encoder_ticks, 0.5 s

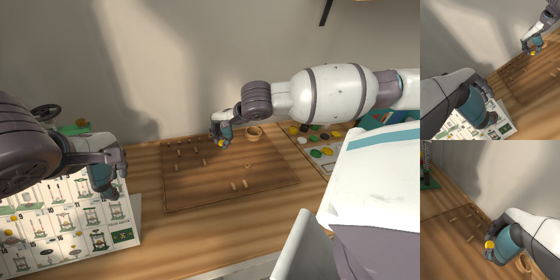R joints 115 107 -104 136 46 -59 63, 471 -510 163, 0 0 -100, 94 -35 0, 19, tips 22 38 153, 33 75 154, 9 78 154. L joints 96 21 -66 132 53 -96 57, 499 -133 295, 0 0 -100, -76 65 0, 36, tips 22 -30 153, 33 -86 155, 9 -86 154. Torso joints 455. Base. Head -52 42. Camera 180 -66 639, 46 -59 -66, -79 -62 0
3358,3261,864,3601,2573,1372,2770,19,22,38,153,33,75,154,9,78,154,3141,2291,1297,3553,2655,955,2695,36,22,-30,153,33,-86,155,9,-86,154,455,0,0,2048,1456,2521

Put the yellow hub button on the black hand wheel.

3397,3067,975,3577,2666,1197,2850,4,22,50,149,33,71,153,9,72,152,3140,2291,1298,3553,2655,956,2695,36,22,-30,153,33,-86,155,9,-86,154,455,0,0,2048,1457,2521
